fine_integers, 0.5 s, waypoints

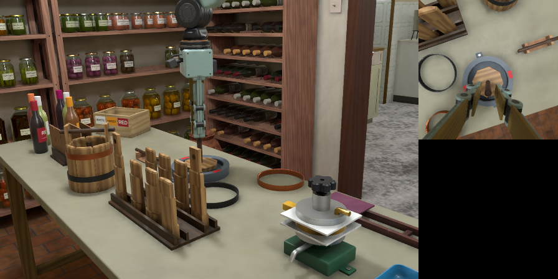R 927 205 927, 1 0 -100, 75 -67 1, 33. Base. Camera 173 1146 1243, 58 -77 -28, -80 -59 -4
92720,20544,92690,28651,12822,222,3349,0,0,0

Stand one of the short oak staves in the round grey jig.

92428,26605,98508,30311,8358,170,3350,-5,5,1
